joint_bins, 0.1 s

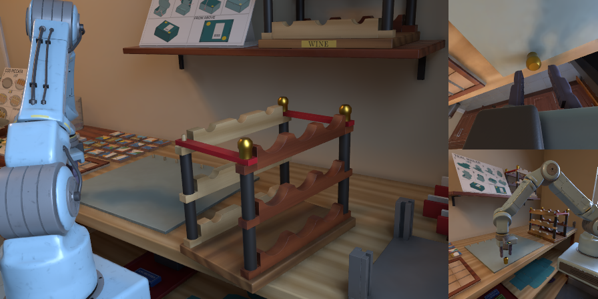R joints -43 44 15 98 -29 46 70, 386 432 66, 1 1 -100, -26 -97 -1, 37. Torso joints 585. Camera -258 -655 492, 74 60 -30, 61 -79 -6

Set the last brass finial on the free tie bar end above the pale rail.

128 131 127 129 128 124 130 131 128
